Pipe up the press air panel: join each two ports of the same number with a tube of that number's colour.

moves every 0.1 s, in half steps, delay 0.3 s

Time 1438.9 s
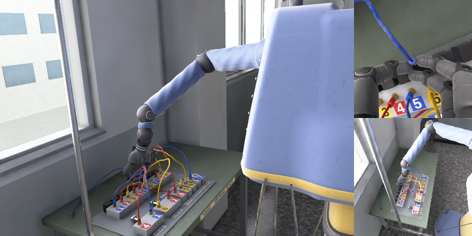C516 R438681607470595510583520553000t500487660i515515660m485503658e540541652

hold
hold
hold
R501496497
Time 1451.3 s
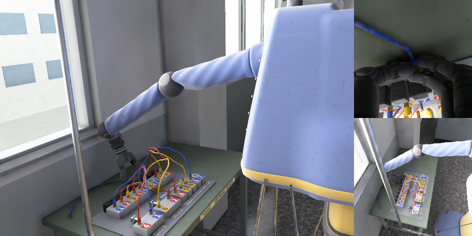C516 R437695626539590481574482565000t500491657i515516659m485500656e494561602

R506476494504502511500t500511493i500485493m500496497e538470568
R500464492507504517500t500508495i500488494m500498499e553452588
R498460488508504519500t500507495m500499499e558450587
R495458483509504522500t500508495i500487494e561456582
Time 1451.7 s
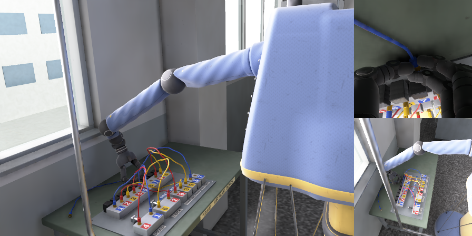C516 R438693626535592483575484564000t500490658i515515660m485500656e500555613

R489454478511506530500i500487493m500498498e575456586
R486452475513508536500
R489462470514508540500
R491478463515508541500
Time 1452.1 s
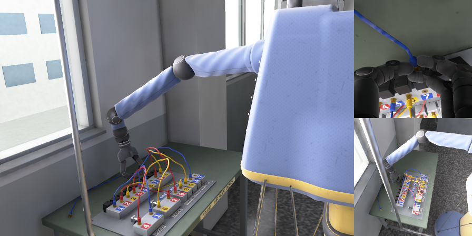C516 R436685623518598490579492561000t500490658i515515660m485501657e516542634

R490484461515510541500
R490490461516510537500
R492494467513508529500
R494496475509506522500t500506496i500488494m500499499
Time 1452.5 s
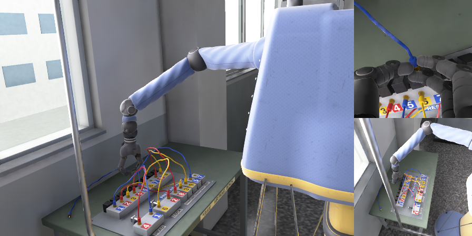C516 R432679617487599502582510556000t500490658i515515660m485501657e532537648

R498496486504504513500t500507495i500488493m500498499
Rt500505497i500490494m500501500
Rt500504498i500490495
hold
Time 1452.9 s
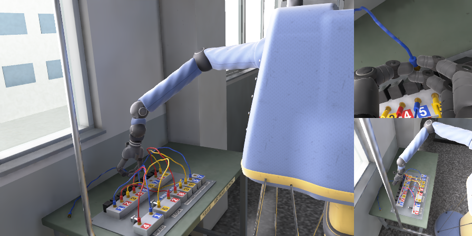C516 R430678612471595510583520553000t500490658i515515660m485501657e537539651

Rt500503498i500491495m500501501
Rt500504498
Rt500505497i500490494m500500501
R507506496
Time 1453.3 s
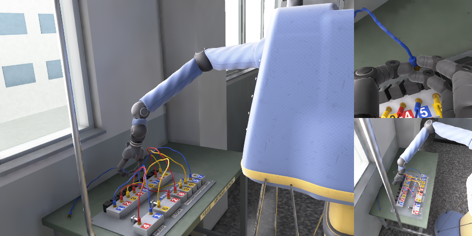C516 R430678612470595510583520553000t500489658i515515660m485502657e538539651

R515520489
R519526486
R515516489
R510504493
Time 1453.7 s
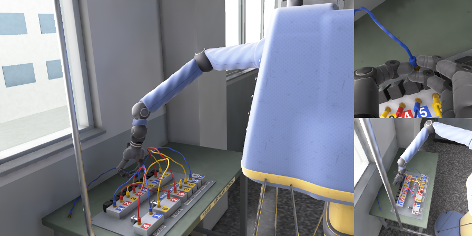C516 R432680611470595510583520553000t500489658i515515660m485502657e538541651

R508500493
R506498494
R506496494
R506496494
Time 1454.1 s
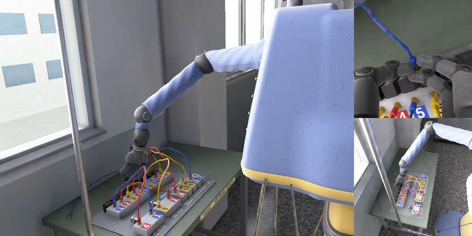C516 R434683609470595510583520553000t500489658i515515660m485502657e539542651

R506498494m500500499
R506496494t500506497i500489494m500499499
R508494493500498500500t500507496i500488493m500498499
R508492493t500508496m500498499
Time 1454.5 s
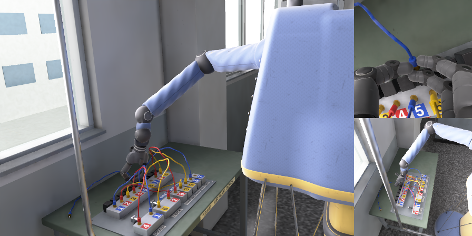C516 R435683609470595510583520553000t500489659i515515660m485502657e539542652

R506492494
R505494494t500509495
hold
R503496495
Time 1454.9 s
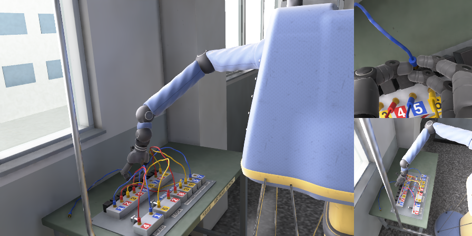C516 R436682609470595510582521553000t500488659i515515660m485501657e540542652

hold
hold
hold
hold
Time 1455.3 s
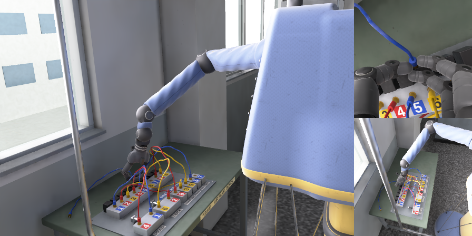C516 R436682609470595510582521553000t500488660i515515660m485501657e540542652

hold
R506496494
R508496493e497498499
R510496493
R512496492t500512492i500489495m500497498
R512496492
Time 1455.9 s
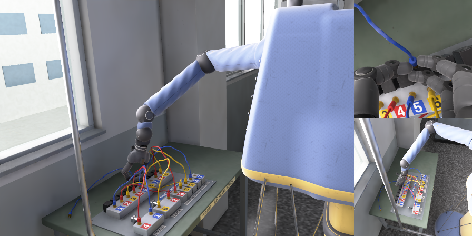C516 R437682608470595510582521553000t500488660i515515660m485501657e540541652

R510498493
R508498493
R506498494
hold
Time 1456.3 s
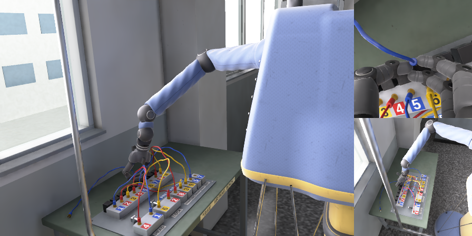C516 R438681608470595510582521553000t500488660i515516661m485501657e541541653

hold
hold
hold
Rt500514490i500485493m500495498
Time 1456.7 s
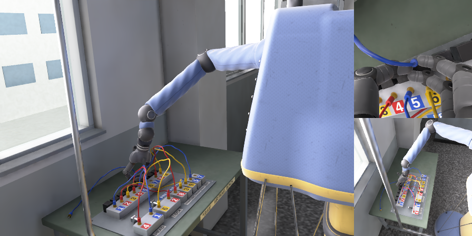C516 R439681607470595510582521553000t500488660i515516661m485501657e541541653

Rt500520485i500480489m500490494
R505498494498500494500t500522483i500478488m500489493
R505496494496500489500t500523483
R505496494495500485500m500489493
R503496495497498482500i500477487
R503496495496498480500m500489492
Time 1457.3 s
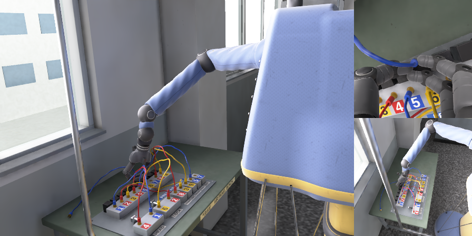C516 R439681607472596509583519553000t500489660i515516661m485499657e540540652

R504496492495500483500
R505496494497500490500
hold
hold
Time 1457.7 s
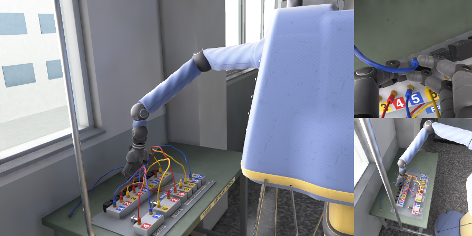C516 R439681607484599506584510553000t500489660i515517662m485499657e534539648

hold
hold
hold
R501496497
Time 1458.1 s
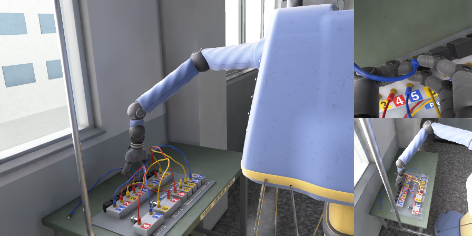C516 R439681607487599505584509553000t500489660i515517662m485499657e533539648

R499496498
R496494499
R494490500t500520485i500478488m500492494
R496486499t500517488i500481490m500494495
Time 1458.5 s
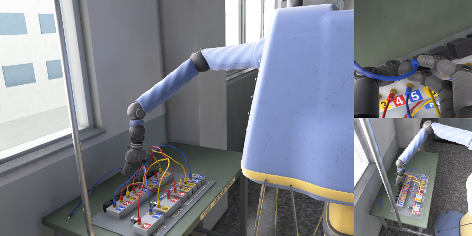C516 R439681607487599505584508553000t500489660i515517662m485499657e533539648

R499482498t500513491i500483492m500497497
R501478497503500497500t500512492i500485493m500498498
R503478495507500496500
R503486495t500513491i500484492
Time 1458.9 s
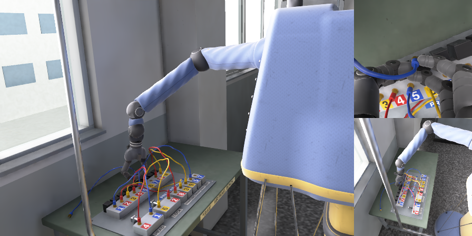C516 R438679607487599505584508553000t500489660i515517662m485499657e533538648

Rt500512492i500485493
hold
hold
hold
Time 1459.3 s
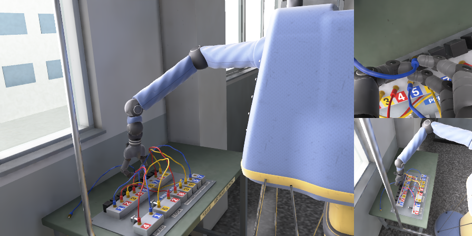C516 R439676607489599508584505554000t500489660i515517662m485500657e531536647

R506496498499510498500
R510496499499518496500
R515498500499520496500
R515498502499522496500
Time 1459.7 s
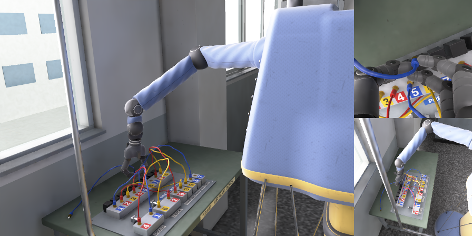C516 R439676607490599508586505551000t500489660i515517662m485500657e531536647

R517496501499522496500
R517496501499522496500
R521496502497524497500
R526498502497524497500e513506508
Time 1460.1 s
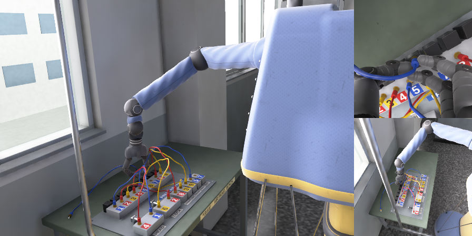C516 R442676608494600508593503536000t500489660i515517662m485500657e532537647

R530498503497524497500e516506510
R533498504497522497500e521508512
R535502506497518497500
R534504502497514497500
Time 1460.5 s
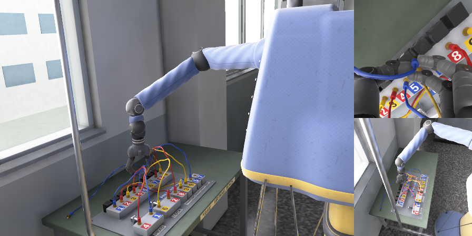C516 R448676609498600506598501518000t500489660i515517662m485500657e535538649

R530504501499510498500
R526504502499508498500
R515502500
hold
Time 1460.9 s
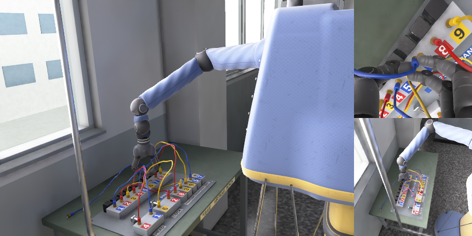C516 R455678611500600504600500507000t500489660i515517662m485500657e540540652

R501496497
hold
hold
hold
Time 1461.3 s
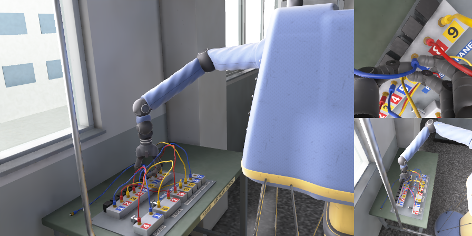C516 R457678611501600504600499505000t500489660i515517662m485500657e541540653

R501500496
R501504496501500502500
R501506496
R501504496
R501502497
R501502497
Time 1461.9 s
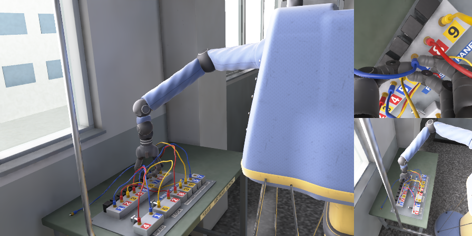C516 R457679611500600504600500505000t500489660i515517662m485500657e542541653

R501502497
R501502497
hold
hold
